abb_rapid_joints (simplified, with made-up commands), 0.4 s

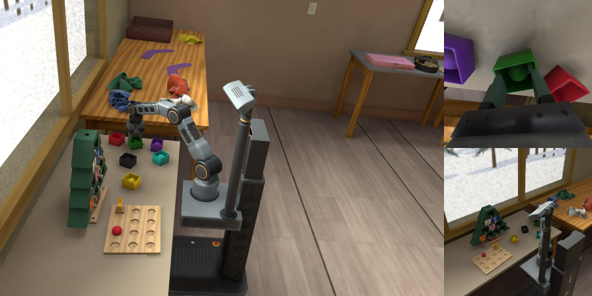R joints 40 39 73 0 68 28, 480 -354 69, 0 0 -100, 93 36 0, 48. Torso joints 393. Base. Camera 221 1678 1261, -11 -85 -51, -99 5 13
MoveAbsJ [40.2,39.0,73.3,0.3,67.9,28.5], v10, fine, tool0;
g_MoveTo 48.3;
Set_torso [392.6];
Set_base [0.0,0.0,0.0];

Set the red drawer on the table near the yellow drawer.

MoveAbsJ [40.3,38.9,71.2,1.1,70.4,43.9], v40, fine, tool0;
Set_base [0.1,0.0,0.0];
